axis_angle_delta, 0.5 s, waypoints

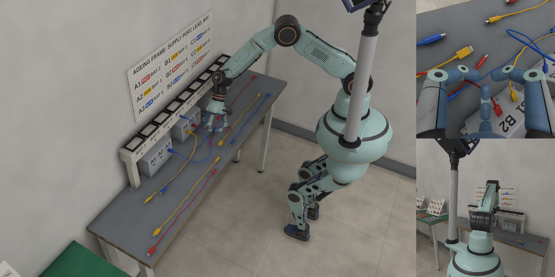R 479 358 65, -8 52 -85, 78 57 27, 21, tips 0 -19 133, 16 9 133, -16 9 132. Base. Camera -125 1416 1178, 37 -62 -69, -86 -51 0

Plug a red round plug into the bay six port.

position: -0.7 4.8 -1.2; rotation: -0.13 0.51 0.85 0.2; index: 0.0 0.0 0.0; middle: 0.0 0.0 0.0
base: 0.0 0.0 0.0
